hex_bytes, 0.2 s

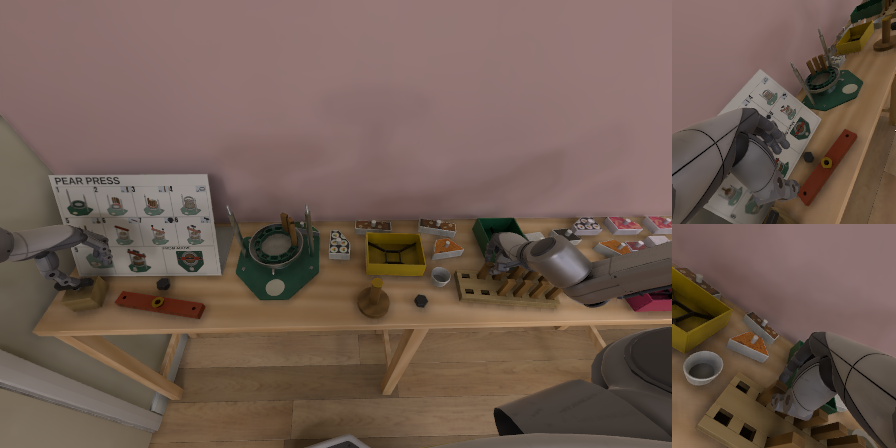R 415 663 449, 1 100 7, 7 -7 100, 9, tips 16 32 134, 17 68 136, 6 47 80, -11 44 71. L -530 540 350, 0 100 0, -48 0 -87, 48, tips 13 -18 134, 24 -83 136, 6 -83 135, -11 -84 131. Base. Head -15 48. Camera 1597, 0 75 67, 100 0 0

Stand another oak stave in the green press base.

7F5804819800800800F697FB80C8068087D2802800800800800800800800800800800800800887800800800800800800800800800800800800800800800800800
